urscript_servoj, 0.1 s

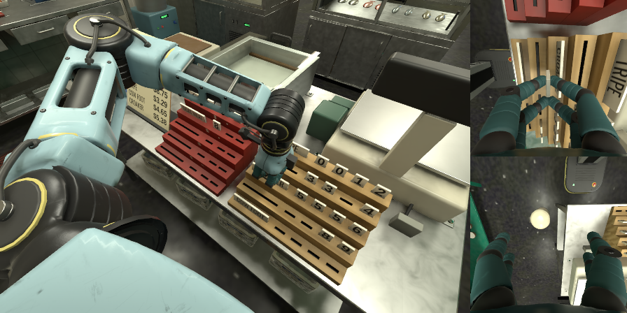R joints 10 117 2 106 -60 95 105, 375 -425 340, 0 0 -100, 0 100 0, 112, tips 19 -66 131, 19 66 131, -19 66 131, -19 -66 131. L joints 108 52 -113 127 -96 77 74, 412 173 155, 17 5 -99, 99 0 17, 0, tips 19 7 131, 19 -9 131, -19 -6 130, -19 5 130. Torso joints 803. Base. Head 39 50. Camera 113 48 599, 50 40 -77, 63 -78 0
servoj([0.1809, 2.0460, 0.0402, 1.8425, -1.0527, 1.6564, 1.8313]) # right
rq_move(0) # right
set_thumb([0.019, -0.066, 0.131]) # right
set_index([0.019, 0.066, 0.131]) # right
set_middle([-0.019, 0.066, 0.131]) # right
set_ring([-0.019, -0.066, 0.131]) # right
servoj([1.8873, 0.9095, -1.9684, 2.2079, -1.6789, 1.3360, 1.2963]) # left
rq_move(255) # left
set_thumb([0.019, 0.007, 0.131]) # left
set_index([0.019, -0.009, 0.131]) # left
set_middle([-0.019, -0.006, 0.130]) # left
set_ring([-0.019, 0.005, 0.130]) # left
set_torso([0.803])
set_base([0.000, 0.000, 0.0000])
set_head([0.6801, 0.8741])

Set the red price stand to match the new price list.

servoj([0.1798, 2.0472, 0.0411, 1.8428, -1.0530, 1.6563, 1.8318]) # right
servoj([1.9275, 1.0659, -1.9850, 2.1328, -1.6474, 1.3966, 1.0612]) # left
set_thumb([0.019, -0.005, 0.125]) # left
set_index([0.019, 0.012, 0.120]) # left
set_middle([-0.019, 0.011, 0.121]) # left
set_ring([-0.019, -0.011, 0.121]) # left
set_base([0.000, 0.000, -0.0001])
